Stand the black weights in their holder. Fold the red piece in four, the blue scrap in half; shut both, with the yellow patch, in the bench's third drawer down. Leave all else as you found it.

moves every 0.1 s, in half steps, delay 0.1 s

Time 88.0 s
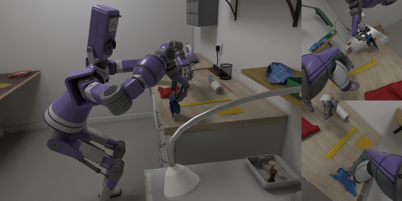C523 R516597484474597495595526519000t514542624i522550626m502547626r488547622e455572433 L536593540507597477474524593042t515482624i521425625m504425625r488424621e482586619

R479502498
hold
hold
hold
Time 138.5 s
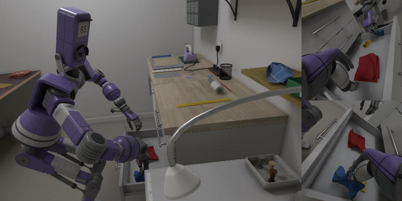C523 R466701479499598482511518598000t514543625i522553626m502550625r487547622e431610415 L452687570516598487427521565042t515482624i521425625m504424625r488425621e384607639

R499500496501500501500
R500500500
hold
R500500500
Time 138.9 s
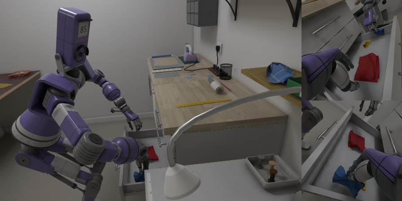C523 R466701478498599483511517598000t514543625i522553626m502550625r487547622e429610413 L452687570516598487427520565042t515482624i521425625m504424625r488425621e384607639

hold
hold
R498502507497502508500
R497504511492504518500
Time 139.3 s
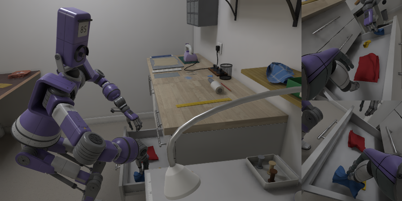C523 R466701478497598482511518598000t514543625i522553626m502550625r487547622e429610413 L452687570516598487427520565042t515482624i521425625m504424625r488425621e384607639

R498504516491506525500
R497506520491508528500
R495506521489508529500
R495506521488508531500
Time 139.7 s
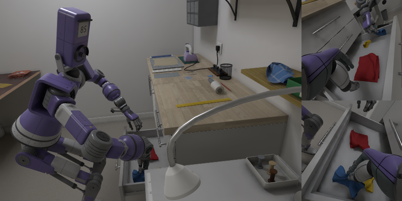C523 R465702481478595477511526596000t514543625i522553626m502550625r487547622e434612420 L452687570516598487427520565042t515482624i521425625m504424625r488425621e384607639

R497504517491508528500
R497504514494506520500
R498502507497502511500
hold
